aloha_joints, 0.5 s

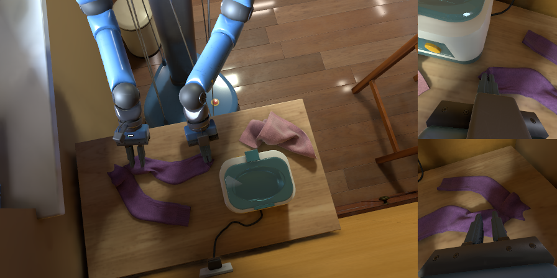R joints -8 -18 112 -18 -47 -157, 491 -207 215, 76 -12 -64, -15 -99 1, 22. L joints -36 0 98 -28 -66 44, 517 16 208, 67 4 -74, 6 -100 0, 3. Torso joints 833. Base. Camera 679 -6 1151, -23 4 -97, 20 98 0
[-0.628, -0.001, 1.714, -0.486, -1.153, 0.763, 0.03, -0.145, -0.311, 1.956, -0.317, -0.814, -2.735, 0.23, 0.833, 0.000, 0.000, 0.000]

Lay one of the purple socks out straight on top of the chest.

[-0.628, 0.000, 1.714, -0.486, -1.153, 0.764, 0.01, -0.165, -0.312, 1.914, -0.365, -0.792, -2.664, 0.23, 0.833, 0.000, 0.000, 0.000]
